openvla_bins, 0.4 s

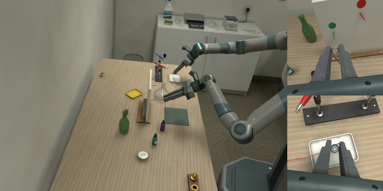R 241 -181 2133, -56 56 61, 38 -49 79, 19. L 127 16 1629, -89 36 28, 4 -54 84, 18. Base. Camera 1067, 8 -83 -55

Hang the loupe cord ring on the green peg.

130 148 146 128 128 128 0 128 128 128 128 128 128 26 128 128 128
